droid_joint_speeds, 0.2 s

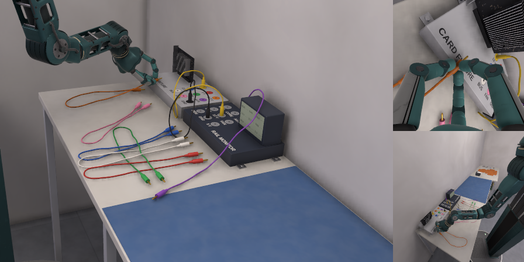R joints -7 9 83 20 -55 71, 590 38 55, 69 -31 -66, -6 -92 38, 9, tips 0 -14 152, 9 5 151, -12 7 152. Torso joints 779. Base. Camera -589 -1072 677, 71 54 -45, 63 -77 6

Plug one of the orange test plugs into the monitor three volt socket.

[-0.04, -0.07, -0.06, -0.01, 0.27, -0.08, 0.92, 0.000, -0.008, 0.000, 0.008, 0.007, 0.002, -0.005, 0.005, 0.000, 0.000, 0.000, 0.000, 0.00]
